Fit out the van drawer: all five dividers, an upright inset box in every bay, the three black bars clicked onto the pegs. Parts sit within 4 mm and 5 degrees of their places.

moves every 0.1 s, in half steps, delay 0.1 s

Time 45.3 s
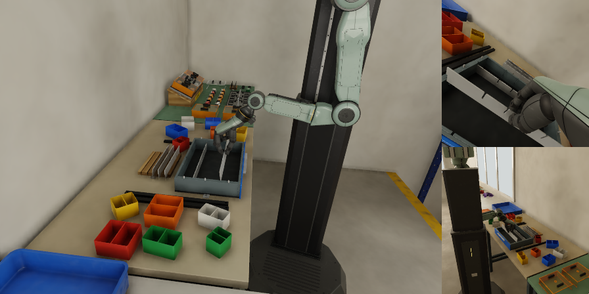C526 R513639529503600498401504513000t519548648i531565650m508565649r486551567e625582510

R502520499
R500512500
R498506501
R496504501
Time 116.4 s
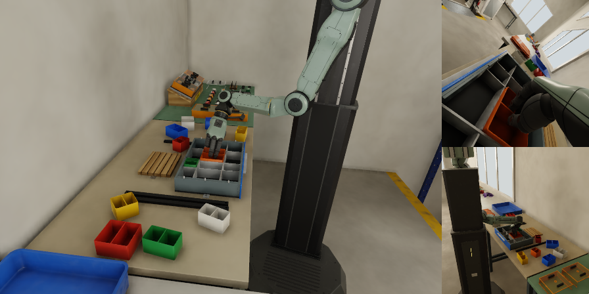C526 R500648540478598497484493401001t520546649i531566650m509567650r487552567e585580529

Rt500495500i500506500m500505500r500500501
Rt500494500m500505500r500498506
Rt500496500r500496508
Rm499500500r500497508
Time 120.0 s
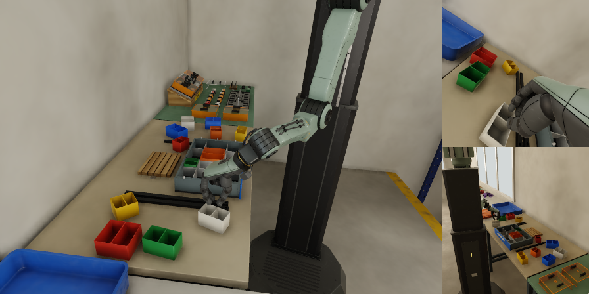C526 R504637438496600502409496541012t520541649i531572650m508571650r487548579e591580494

R497520497497504499500
R496542495497510499500
R497546497
R499540498
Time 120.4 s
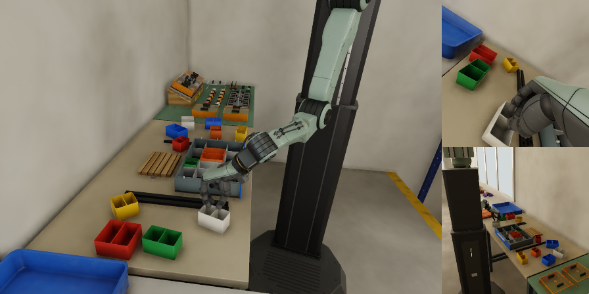C526 R503642438497600501411497545012t520541649i531572650m508571650r487548579e590579493

R503530501
R503520501
R501510502
hold
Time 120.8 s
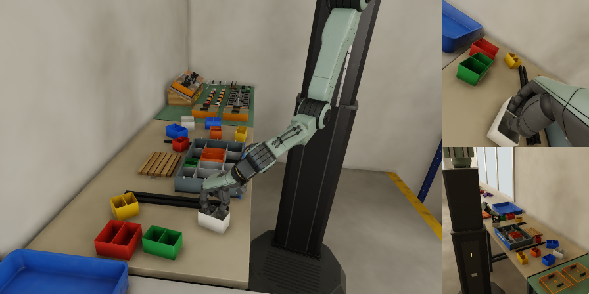C526 R504649438497600501411497545012t520541649i531572650m508571650r487548579e589579492

hold
hold
Rt500502500i500497500m500498500
Rt500505500i500494500m500495500
Ri500493500m500495500
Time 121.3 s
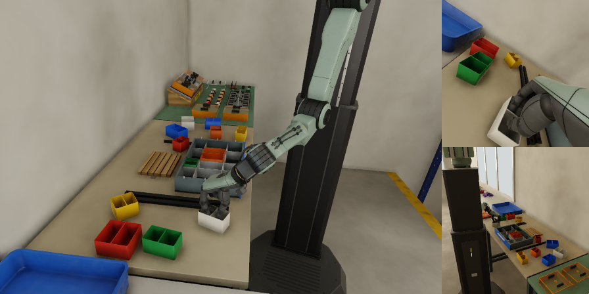C526 R503649438497600501411497545011t520541649i531571650m508571650r487548579e589579492

Rt499505500i500493499m500495500
Rt499505500i499495499m500495500
R500498500t500501499i499498499m500499499
R500492500t501507497i499496498m499498498r500501499
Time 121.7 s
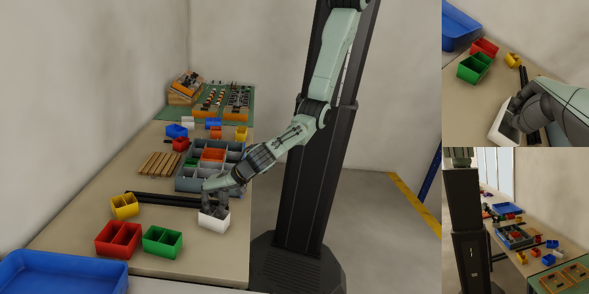C526 R503649438497600501411497545000t519545649i531564650m508565650r487548579e589579492

R500470500t502513495i499494498m499495497r500500496
R500446500t502516495i498493498m499493497
R500428500t502514495r500500496
R500420500i498492497r500500497
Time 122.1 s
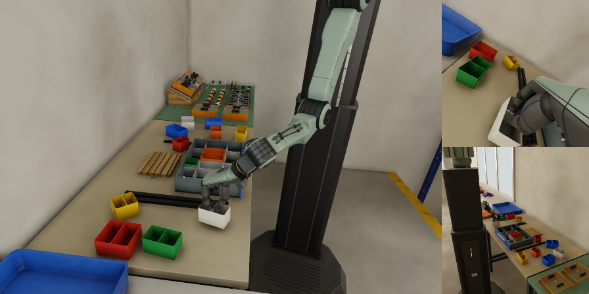C526 R503643438497600501411497545000t520547648i531564650m508565649r487548576e590579493

R500426500t502514495r500500497
R500442500r500501497
R500468500r500501497
hold
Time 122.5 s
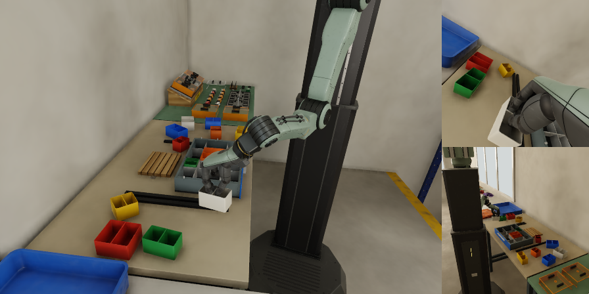C526 R503627438497600501411497545000t520547648i531563650m508565649r487549572e590579493

Rr500501497
hold
R499500503500502500500
R492500518500510500500r500502499
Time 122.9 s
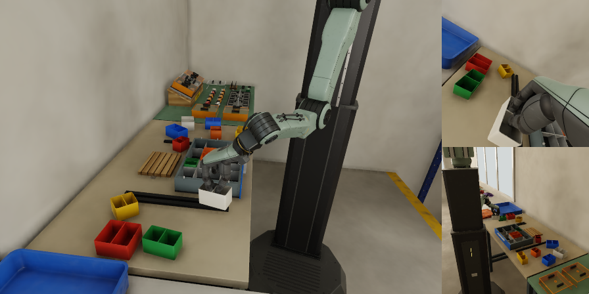C526 R503626438497600501411497545000t520547648i531563650m508565649r487550569e590579492

R483500536501522502500
R473500556501534502500
R465500574500544500500
R458500585501550502500
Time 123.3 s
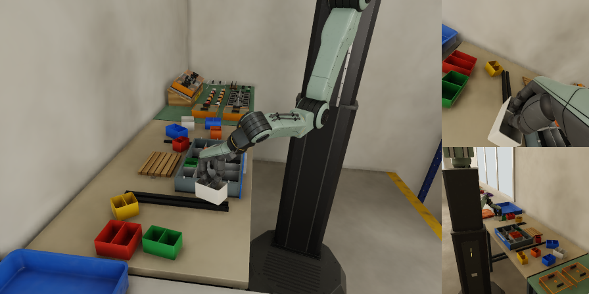C526 R499626447497600502422496562000t520547648i531563650m508565649r487552568e588579492

R456500590503554501500
R457500592503554501500
R457500592503554501500
R457500592503556501500
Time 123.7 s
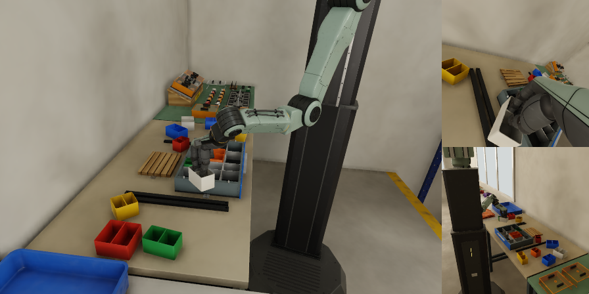C526 R489626467497600503453496588000t519547648i531563650m508565649r487552568e580577492

R455500593504556501500
R455504593504556501500
R455508588503552501500
R464512572503542501500
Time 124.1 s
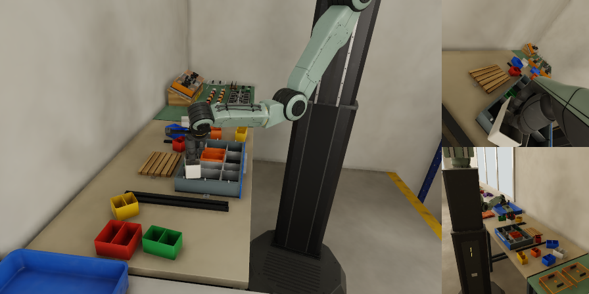C526 R480627488499600506493494600000t520547648i531563650m508565649r487552568e566572492

R475514554502532499500
R486510533502520499500
R493504515503510501500
R498502505501504502500
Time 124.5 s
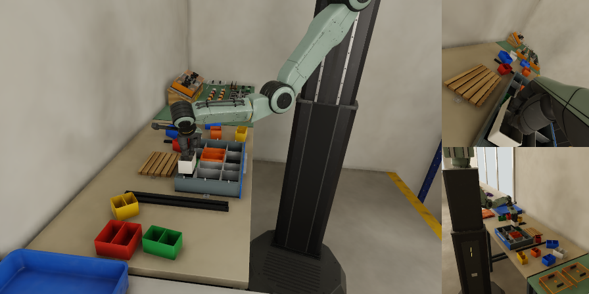C526 R475630498500600507515493599000t520547648i531563650m508565649r487552568e555566494

hold
R500500500
hold
hold
R505508502504500499500
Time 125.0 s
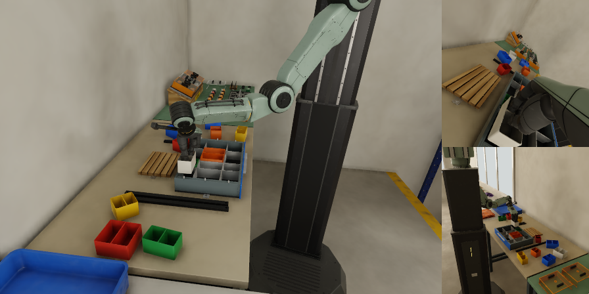C526 R474630499500600507516493599000t520547648i531563650m508565649r487552568e554565494

R508518505506500498500
R506522504
R501520502
R497514497
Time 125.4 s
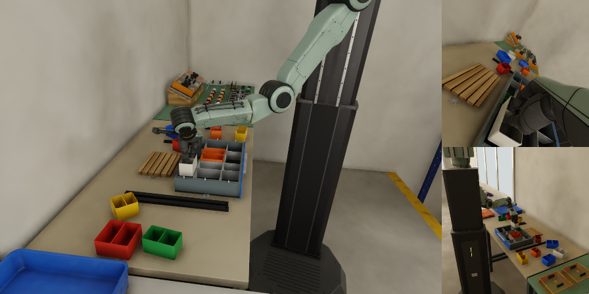C526 R476634500501600510516490598000t520547648i531563650m508565649r487552568e554565494

R494510494
R494510496
R499514498
R503520501
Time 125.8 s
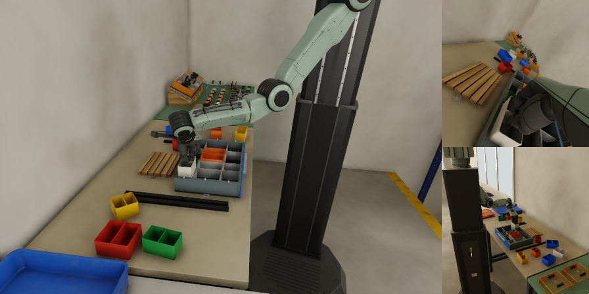C526 R474637499501600510516490598000t520547648i531563650m508565649r487552568e552564493

R501524502
R501530504
R503536508
R505538507
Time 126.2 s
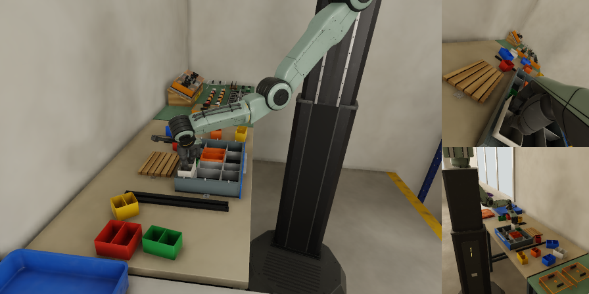C526 R474641499500600510516491598000t519546648i530562649m508563649r487552568e551562492

R504538505
R504544505
R506550506
hold
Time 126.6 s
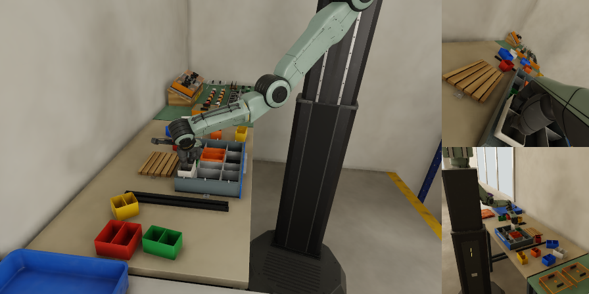C526 R474642499500599512516488598000t519546648i530562650m508563648r487552568e548560491

hold
R501508504
R501508504498500501500
hold
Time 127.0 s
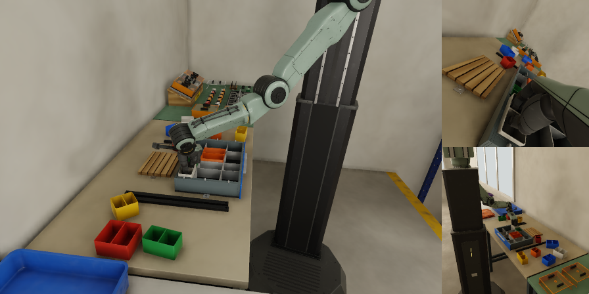C526 R475647499500599510516490598000t520546648i530562650m508563649r487552568e548561491

hold
R501496504
R501480504
R501456504
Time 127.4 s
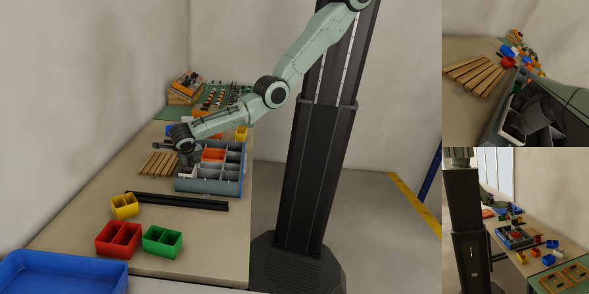C526 R475646499501600510516490598000t520546648i531563650m508564649r487552568e549561491

R501436502t501514495m500494496
R502434499
R500444500
R500464500
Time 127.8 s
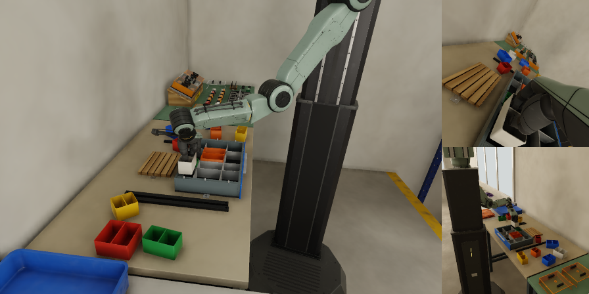C526 R475633499500600509516491598000t520546648i531563650m508564649r487552568e553565493

R498480501
R500492500
R500496500
hold
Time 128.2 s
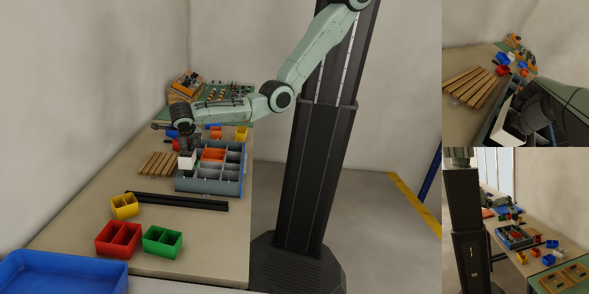C526 R475629500501600509516491598000t520546648i531563650m508564649r487552568e554565494

hold
hold
R502512499498500501500
R502524499497500503500
R502520499497500503500
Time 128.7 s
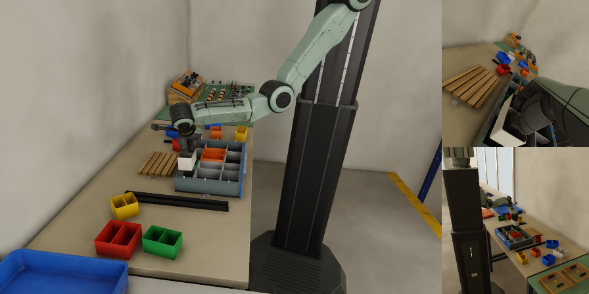C526 R475631499500600509516491598000t520546648i531563650m508564649r487552568e554565494

R502510499
R502506499
hold
hold
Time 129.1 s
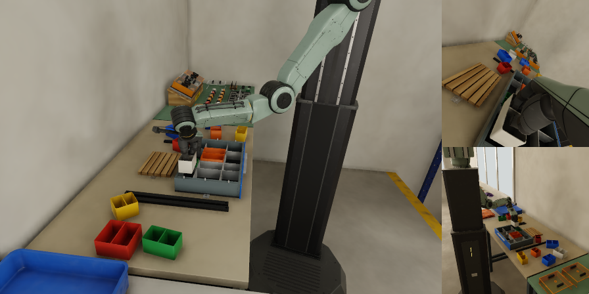C526 R475634499499600508516492598000t520546648i531563650m508564649r487552568e555566494

Rt500513496m499493497
hold
hold
R501510502498502501500
R503518503
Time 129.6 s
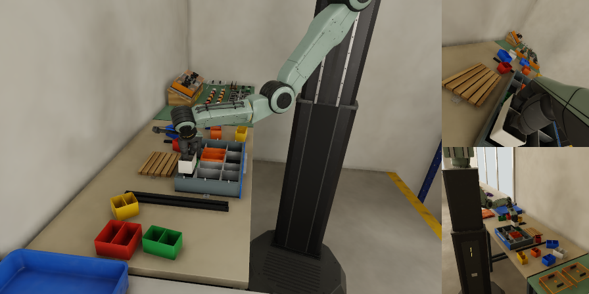C526 R475634499499600508516492598000t519546648i531563650m508564649r487552568e555566494

R503520503
R500518500
R497516497
R494512494
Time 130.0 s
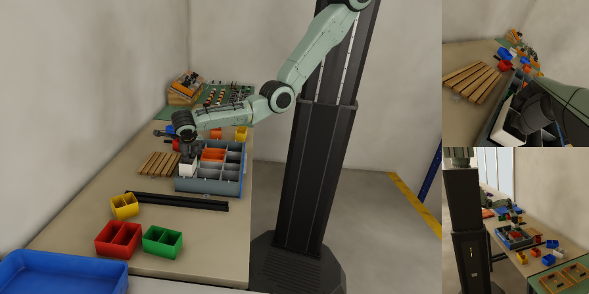C526 R475638500499600507517493598000t519546648i531563650m508564649r487552568e554565494

R494510496
R497512497
R502520499
R503526501m499492496
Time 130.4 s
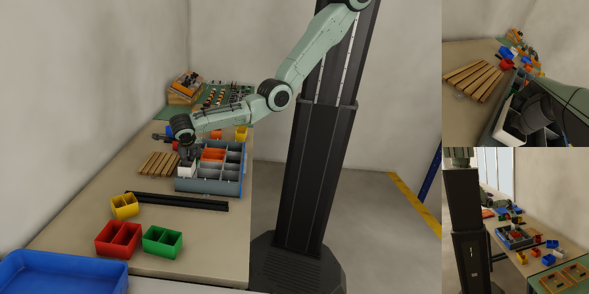C526 R474641499499600507517493598000t519546648i531563650m508564649r487552568e552564493

R500528500
R500526500
R500524500
R503522501
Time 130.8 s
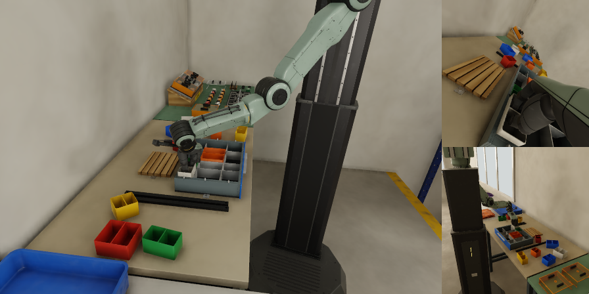C526 R475647499499600507517493598000t519546648i531563650m507564649r487552568e550562492

R503520501
R500516500
R500508500
hold
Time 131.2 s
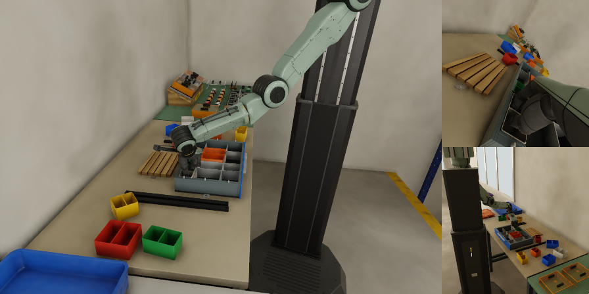C526 R475651499499600507517493598000t519546648i531563650m507564649r487552568e548560491

hold
Rt500507498i499497499m500496498
Rt500501500i500499500m500499500
Rt500499500i500501500m500501500
hold
Rt500499500i500501500m500501500
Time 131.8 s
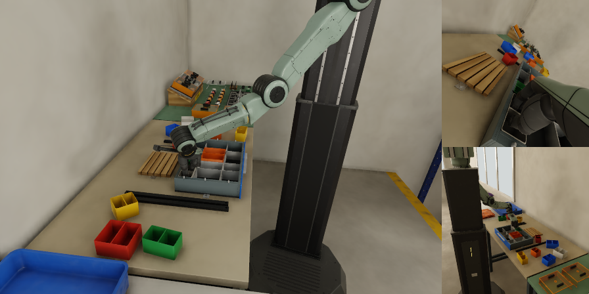C526 R475651499499600507517493598001t519545649i531564650m507565649r487552568e548560492

Ri500502500m500501500
Rt500495500i500506500m500505500r500500501
Ri500507499m500507500r500498505
Rt500497500i500505500m501508501r500497508
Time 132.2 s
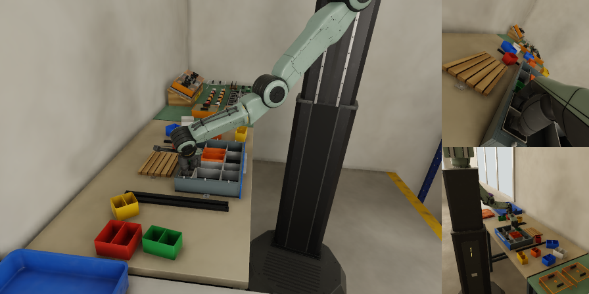C526 R475652499499600507517493598006t519542649i531568650m507567649r487552568e547560491

Rm501508501r500497508
R501494502t501500500m501507502r500499506
R501480504m501507502r500500504
R501458504m501506502
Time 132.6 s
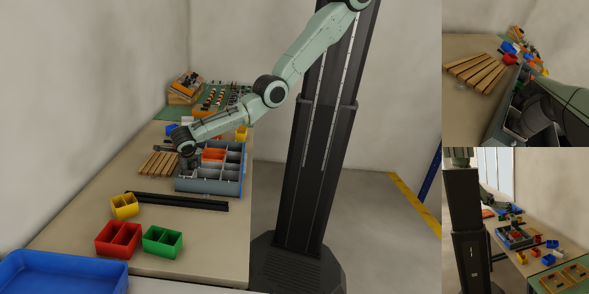C526 R475650499499600507517493598012t519541649i531571650m508573649r487549578e548560491

R500436500r500500501
R499432479501490502500m500498500
R494450436499470504500m499496500
R493470398499454504500m499495499
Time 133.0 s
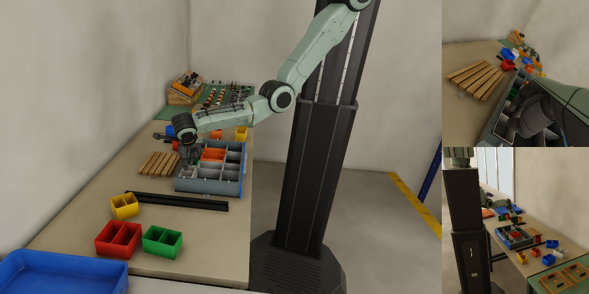C526 R475638496497600507511494599014t520540649i531571650m509575650r487549579e554565493

R491486380498444507500
R490496376496442508500
R492500377496442508500
R490500378495444508500
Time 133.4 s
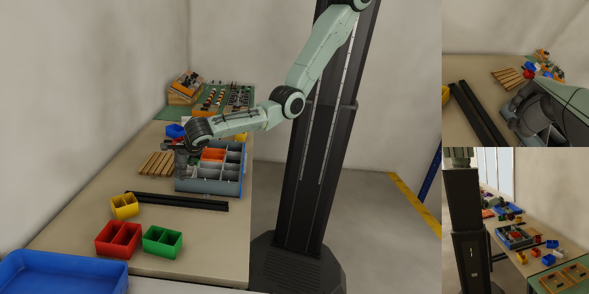C526 R472635469491600503470494595012t520540649i531571650m508572649r487549579e562568486

R488500379494442506500
R488500379494442506500
R490500376491442505500
R490500376491442505500
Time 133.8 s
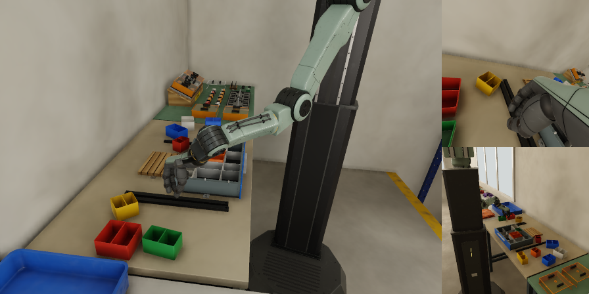C526 R470635443487599495433495574012t520540649i531571650m508572649r487549579e566568481

R486500379491442503500
R488502390491446503500
R489504410491458503500
R494508436492470503500
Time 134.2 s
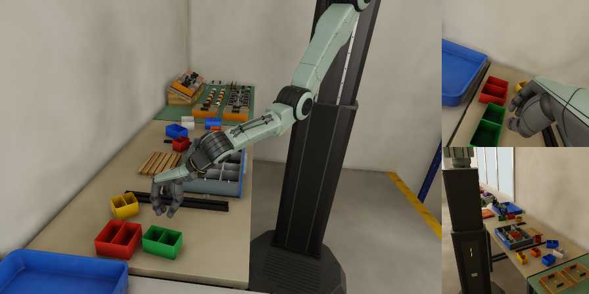C526 R467635417489598485409496541012t520540649i531571650m508572649r487549579e565565475

R495506463494482502500
R498504484497492499500
R498502494497496499500
R497500497
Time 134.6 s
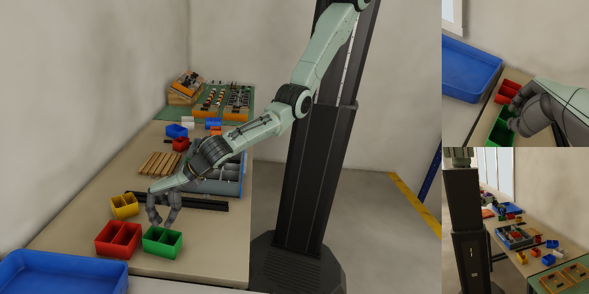C526 R467636409491598481405497530012t520540649i531571650m508572649r487549579e564563473

hold
hold
hold
R500524500
R498546501500498500500
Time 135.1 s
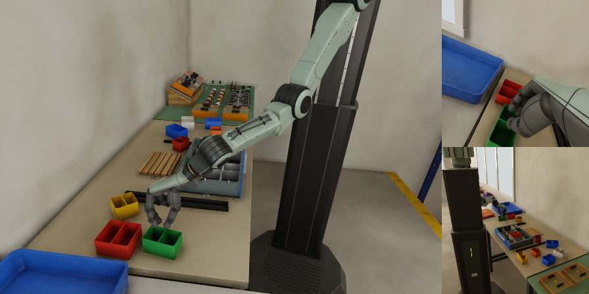C526 R466637409491598480404497529012t520540649i531571650m508572649r487549579e563563473

R498550501
R500542500
R500530500
R502520499
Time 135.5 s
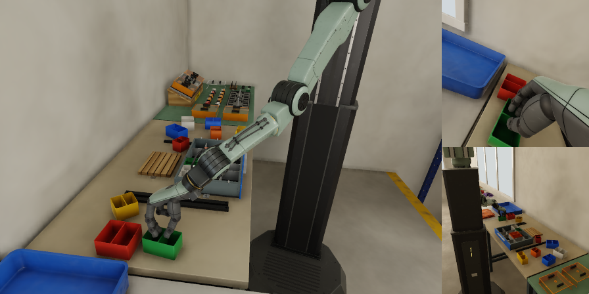C526 R466647409491598480404497529012t520540649i531571650m508572649r487549579e560559470

hold
R500502500
hold
hold
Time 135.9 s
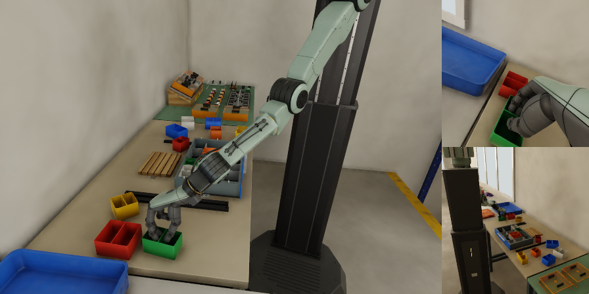C526 R466649409491598480404497529012t520540649i531571650m508572649r487549579e558558468

Rt500501500i500498500m500499500
Rt500505500i500495500m500496500
Ri500495500
Rt500505500i500494500m500496500
Rt500504500i500494500m500496500
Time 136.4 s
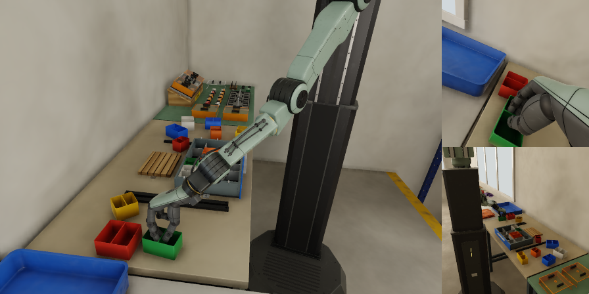C526 R466649409491598480404497529004t520545649i531567650m508568650r487549579e558558468

Rt500504500m500496500
Rt499500500i500499499m500496500
Rt500505498i499496498m500499499
Rt501511496i498494498m500498498r500500497
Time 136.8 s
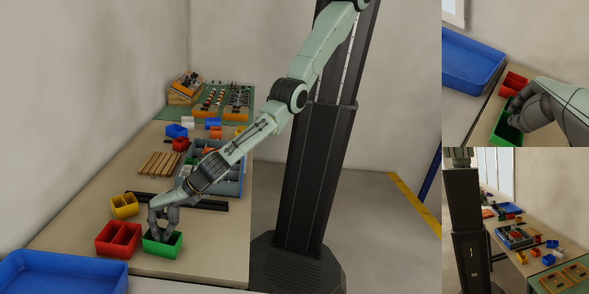C526 R466649409491598480404497529000t520545649i531564650m508565650r487549579e558558468

Rt501517494i498491497m500495497
Rr500500496
R500498500m499494497r500500497
R500492500t502515495r500500497
